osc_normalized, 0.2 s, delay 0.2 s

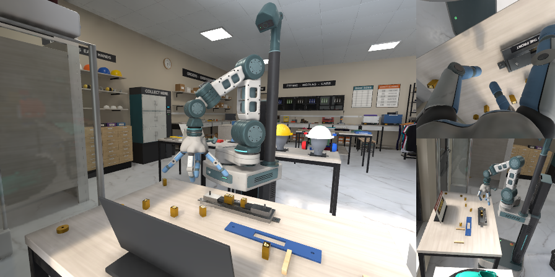R 335 90 82, 1 1 -100, 77 64 1, 32, tips 0 -25 158, 124 0 138, 0 25 157, -124 0 138. Base. Camera 765 706 324, -62 -77 -12, -78 63 1

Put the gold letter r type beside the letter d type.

[0.078, -0.324, -0.011, -0.005, 0.005, 0.263, 0.61, 0.000, 0.000, 0.000, 0.000, 0.000, 0.000, 0.000, 0.000, 0.000, 0.000, 0.000, 0.000, 0.000, 0.000, 0.000]
